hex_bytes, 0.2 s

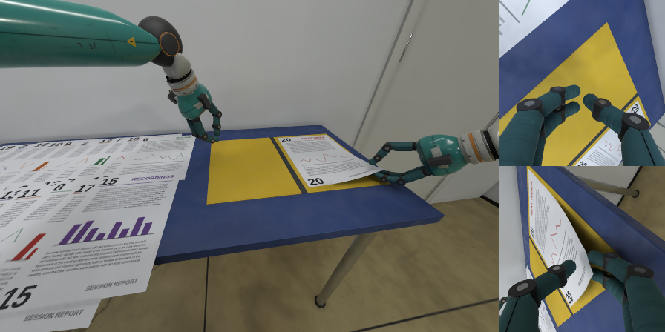R 345 258 365, -50 66 55, 45 75 -49, 13, tips 0 -16 145, 12 14 146, -12 15 147. L -103 202 451, 24 90 36, 48 -43 77, 3, tips 0 10 145, 12 -10 147, -12 -10 147. Base. Head 0 35. Camera 1044, 0 57 82, 100 0 0

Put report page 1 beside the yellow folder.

7FD8B66F7814800801E388007F28008008008008008137FE800800800800800800F97800800800800800800800800800800800800800800
